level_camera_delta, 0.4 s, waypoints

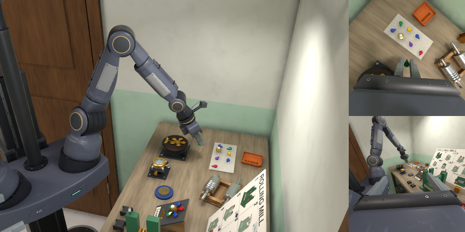R -393 598 527, 69 7 72, 72 1 -70, 110. L 123 774 1079, 45 89 6, 30 -9 -95, 15. Camera 876, 1 52 86, 100 -2 0

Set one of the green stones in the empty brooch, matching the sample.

R500500500500500500500 L413498537501494522497
